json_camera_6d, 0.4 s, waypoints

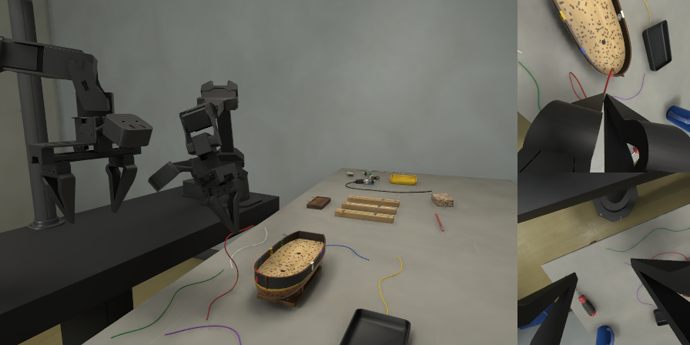R -242 56 533, 0 99 16, 55 -14 82, 66. L -47 97 642, 31 95 -6, 32 -17 -93, 1. Camera 355, -1 -98 -19
{"right": {"position": [-0.242, 0.056, 0.533], "rotation": [-0.835, -0.092, 0.542, 0.550, -0.136, 0.824], "gripper": 0.066}, "left": {"position": [-0.047, 0.097, 0.642], "rotation": [0.893, -0.269, 0.360, 0.324, -0.168, -0.931], "gripper": 0.001}}

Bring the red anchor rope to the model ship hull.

{"right": {"position": [-0.242, 0.055, 0.533], "rotation": [-0.836, -0.091, 0.540, 0.548, -0.137, 0.825], "gripper": 0.066}, "left": {"position": [-0.066, 0.144, 0.610], "rotation": [0.901, -0.311, 0.302, 0.228, -0.254, -0.940], "gripper": 0.001}}
